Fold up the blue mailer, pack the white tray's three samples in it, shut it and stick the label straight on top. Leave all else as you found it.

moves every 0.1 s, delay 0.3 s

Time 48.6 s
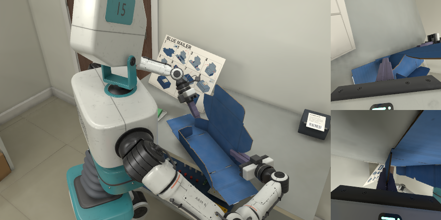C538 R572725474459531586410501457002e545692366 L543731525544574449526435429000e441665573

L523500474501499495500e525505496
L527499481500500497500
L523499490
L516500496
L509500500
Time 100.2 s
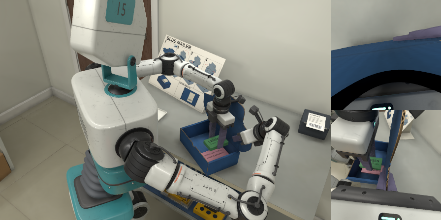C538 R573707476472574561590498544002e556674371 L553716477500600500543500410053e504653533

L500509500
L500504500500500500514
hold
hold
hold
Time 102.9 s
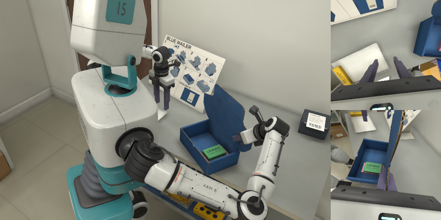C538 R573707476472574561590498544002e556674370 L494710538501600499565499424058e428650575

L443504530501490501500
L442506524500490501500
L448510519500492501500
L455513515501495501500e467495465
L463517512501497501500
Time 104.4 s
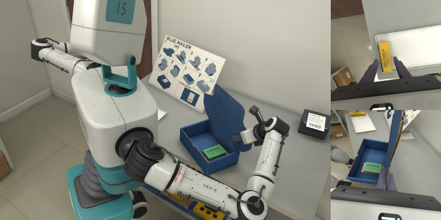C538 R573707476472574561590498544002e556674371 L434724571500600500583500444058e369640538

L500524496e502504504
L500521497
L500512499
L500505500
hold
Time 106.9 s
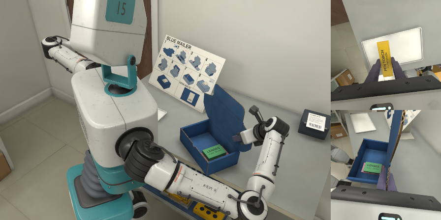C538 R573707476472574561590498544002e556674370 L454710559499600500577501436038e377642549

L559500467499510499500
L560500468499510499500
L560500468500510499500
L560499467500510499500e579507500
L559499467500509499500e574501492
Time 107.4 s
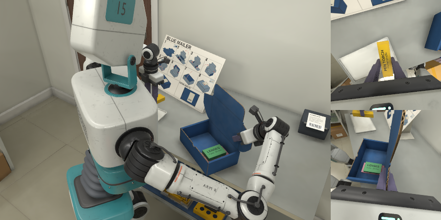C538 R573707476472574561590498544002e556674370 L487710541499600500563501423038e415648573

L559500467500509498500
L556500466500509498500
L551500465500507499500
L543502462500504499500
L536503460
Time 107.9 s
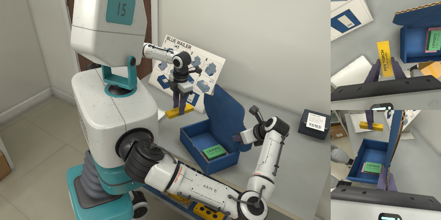C538 R573707476472574561590498544002e556674371 L519710522499600500549501413038e459652571

L529503463499501498500
L524503468e527499476
L517503478e519497482
L510501487500500499500
L504500495
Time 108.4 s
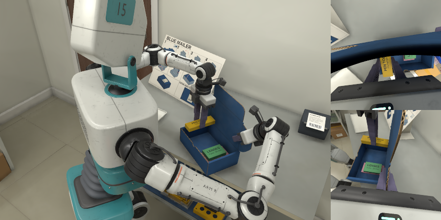C538 R573707476472574561590498544002e556674371 L540711501499600500544500410038e486653556

hold
hold
L501508501500502500500
L502519502500504500500
L501534503
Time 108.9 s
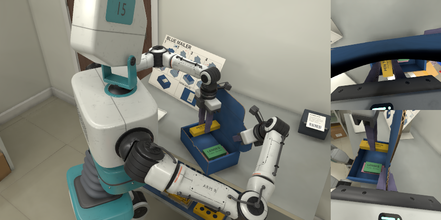C538 R573707476472574561590498543002e556674370 L543712496500600500544500410038e492653550

R498500500500499500500 L501543502
L501540501
L502529501
L502516501
L502507501500500500514
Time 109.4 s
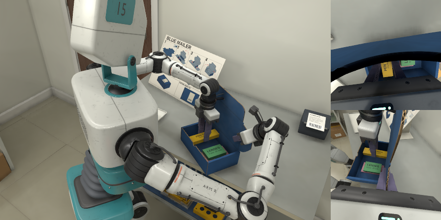C538 R573707476473574561591498542002e556674370 L543727497499600500541500409038e491660550

hold
hold
hold
hold
hold
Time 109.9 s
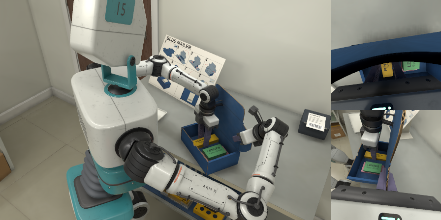C538 R573707476474574561591497542002e556674370 L544733497500600500541500409038e490664549

hold
hold
hold
hold
L500471501
L499442502498500498460e499472508
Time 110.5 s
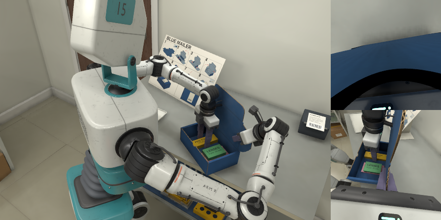C538 R573707476472574561590498543002e556674370 L544734497499600500541500409052e490664549

L496434505494500493460e485469521
R500500500 L492437510489500488460
L489438515484500483500
L488438519480500480460
L492440523480499481500
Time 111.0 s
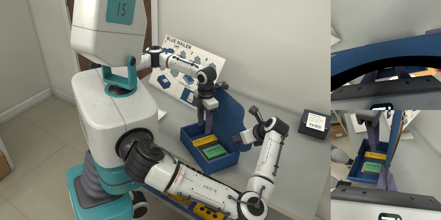C538 R573707476472574561590498543002e556674370 L543711499507600493540491409050e488655554

L499443528481500483500
L509447532483501485500
L518452535485500488500
L529463530488500491500e500497500
L539474521491501494500
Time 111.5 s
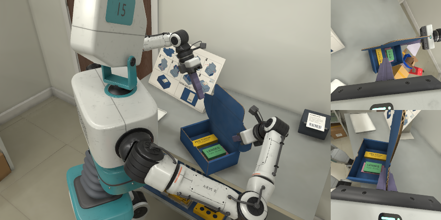C538 R573707476472574561590498543002e556674370 L540678511540583461530448420000e456652572

L544486505494501496500
L544497489496500498500
L536504466
L527509446
L523511437e530501484
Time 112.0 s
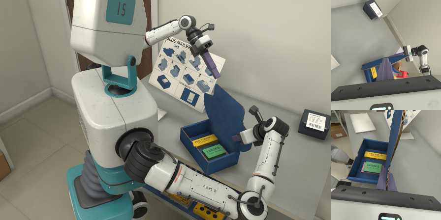C538 R573707476472574561590498543002e556674370 L559662521549568446521430431000e459652572

L520511438e529498483
L510509446500499499500
L498507457500499498500
L484505471499499497500
L474507480498500497500
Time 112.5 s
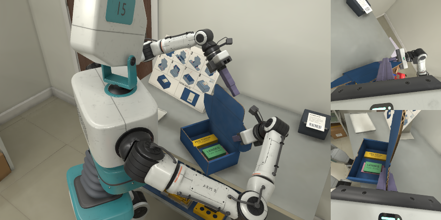C538 R573707476472574561590498543002e556674370 L572667492549568446521430432000e477652563

L472514485498500496500
L475522487498500496500
L480531490498500497500
L488535494498500498500
L497537498498501498500
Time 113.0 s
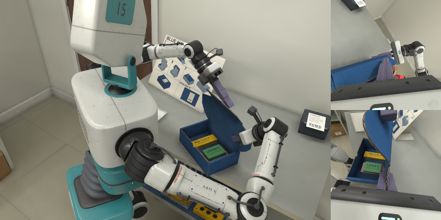C538 R572707476473574561589495544002e556675370 L563671480556563446517427434000e475655564

L505537502499501498500e490518500
L512534505499500499500e495515498
L516530508499499500500e499512497
L512518507e502507497
hold
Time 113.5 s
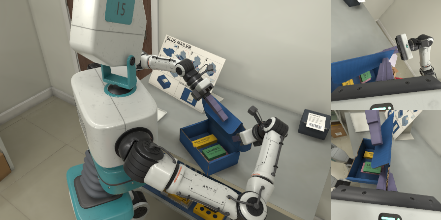C538 R572707476473574561590497544002e556674370 L561687479561556443511423437000e466666566

hold
hold
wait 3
L499500503
L486490510
L472479521
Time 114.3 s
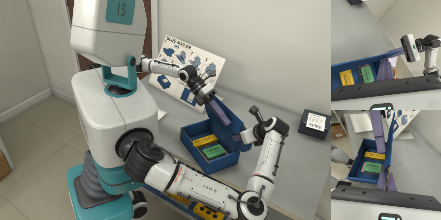C538 R573707476472574561590498543002e556674370 L565692480561555443511423438000e466669565

L467471534
L470469543501501500500
L474472548504506498500
R500500500500500500522 L476476551508512497500
L478483552513520495500
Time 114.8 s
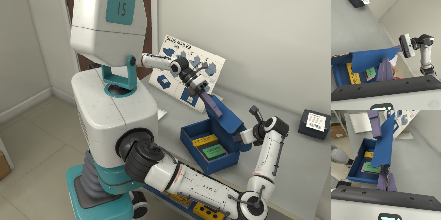C538 R573707476472574561590498543002e556674370 L555684489561555443512423438000e455665571

L480488551516526492540
L484494545517528490500
L489499537516527489500
L497506525515525489500e514498499
R501499498 L504512515514523488500
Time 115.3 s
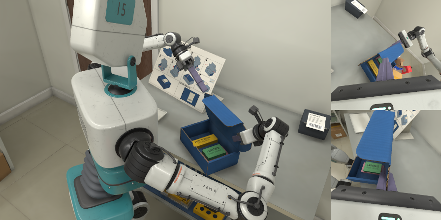C538 R573707476473574561590498543002e556674370 L543674513552560440491433426000e440658575

R504494491 L508515510513522487500
R508490483500501500500 L509515509512521486500
R509488480 L508515509512521486500
R509487480500501500500 L508515509512520487500
R508489482500501500500 L508514508510519488500
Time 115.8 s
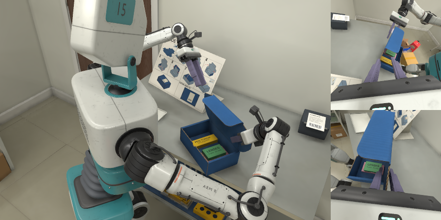C538 R573706474472574561590498543024e556674369 L541677529536569436439466429040e447659574

R507491484500501500500 L507512507509517489500
R505493489500501500500 L505509505507511492500
R503496494 L502505503504506496500
R501498498 L501502501
hold
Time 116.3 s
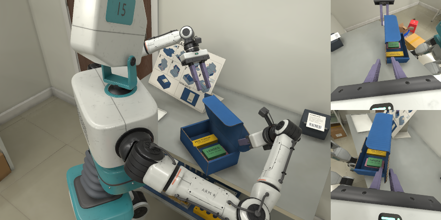C538 R578700464474574562591498541024e555671362 L545685533529573438411496454040e455662571

hold
hold
L502508493501498499500
R499500500500500499500 L504516486501497498500
L505519484500497498500
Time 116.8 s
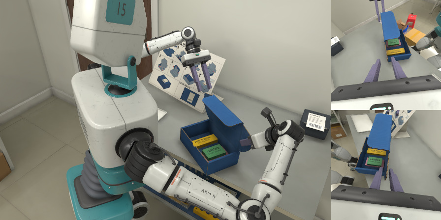C538 R579698462474574562591498540024e555670361 L546686534529574439409501458040e456662571

R500501500501501499500 L505519484500496499500
R500501500501501498500 L505519484501496499500e495505500
R500500500501500498476 L505517485501496499460
L503511491500498499500
hold
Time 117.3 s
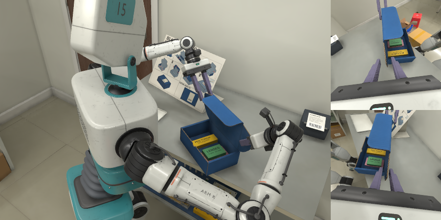C538 R579699462476574563592496540024e555670360 L549695527534574442412504453040e454666571

hold
hold
hold
hold
hold
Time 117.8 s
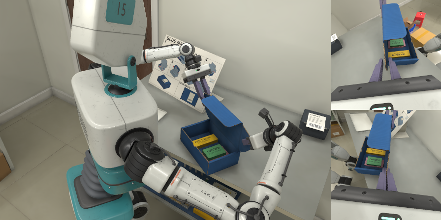C538 R579699462477574563592494540002e554670360 L550699523536574443413505451010e453667571

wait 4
R500500500500502500500 L500499500500498500500
R500499501501514499500 L501498500500488499500
R500498502503526498500 L503497500500477497500
R500498502504530497500 L503497498500472495500
R503499504505531496500 L506499498500471494500
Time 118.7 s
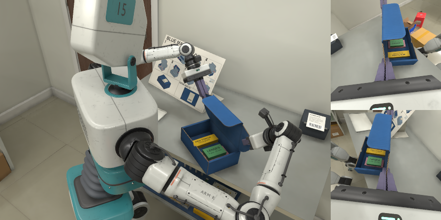C538 R579699462480574564593495536002e554670359 L550699524538574444415505448002e452667571

R505501506506531496500 L509502499499470493500
R506503508506530496500 L510503499499470493500
R508503510507530496500 L512503499499471493500
R511504512508529496500 L516504500498471492500
R513504513509529496500 L518504500497471492500
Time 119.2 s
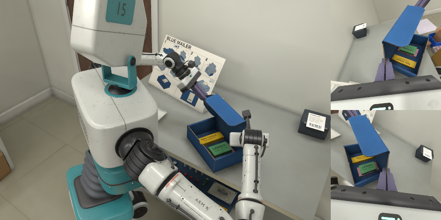C538 R580698464525567570597488478002e547671346 L553698523570567474456512411002e439667573

R514504513509528497500 L519503501496471492500
R515503513508526499500 L520503502496473493500
R516503514508525499500 L521503502495476494500
R517505514509523498500 L522505504496478493500
R517506513510519495500e493518533 L520506504498481490500
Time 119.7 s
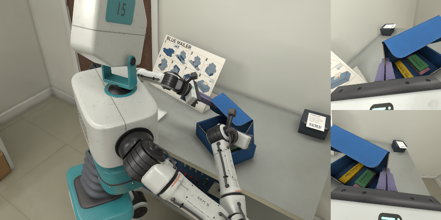C538 R586700470564554554568491428002e547686360 L562700523583554515513508401002e452682565

R514508509511512488500e489515511 L515508504502488485500e506517482
R510511504511505482500 L510511503507495482500e489516491
R504513500509501481500 L504513502508499482500e482516495
R500513499508500482500 L498514500508499483500e482515494
R497513498507501484500 L495514499508499485500e485514493
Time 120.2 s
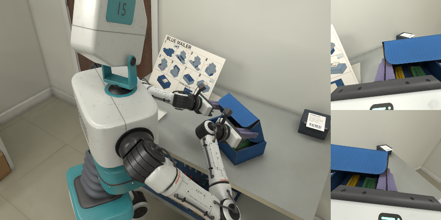C538 R594703477585536538540502408002e544698380 L572703524584536541545498411002e466695551

R495513497506501486500 L494513497507500487524
R496508497504500492500 L496509498504500493500
hold
hold
hold
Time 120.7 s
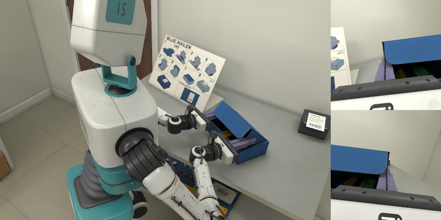C538 R593710476591503541541503409002e535706374 L571709524590503544544497410002e457703547

hold
hold
hold
hold
hold
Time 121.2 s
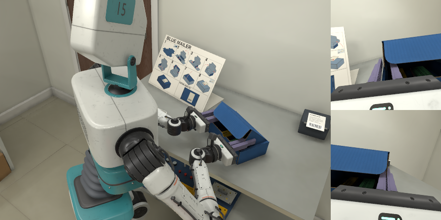C538 R593710476591502541541502409002e534706374 L571710524590504544544498410026e457703547

L496500498500502499500
L474500488500510499500
L452499480501519502510
L456493489506522509500e453460544
L471488503512520515500e466445544
L484485512516516520500e478440537
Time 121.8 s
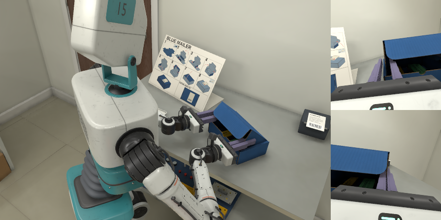C538 R593710476591502541541502409002e534706374 L563710520594504535535497406026e452702550

R500501500 L490483514518514522500e486441528
L497480509518513521500e498448520
L502480502517513521500
L505479496517513521500
L508478492518513522500
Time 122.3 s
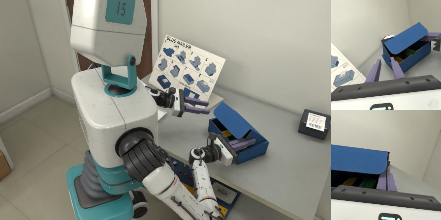C538 R593710476591503541541502409002e534706374 L550702523595531508499528404036e434675570

L511479487518513523500
R500501500500500500500 L516482481519514524500
L521487475520514525500
L527496468521515525500
L531504464520514524500
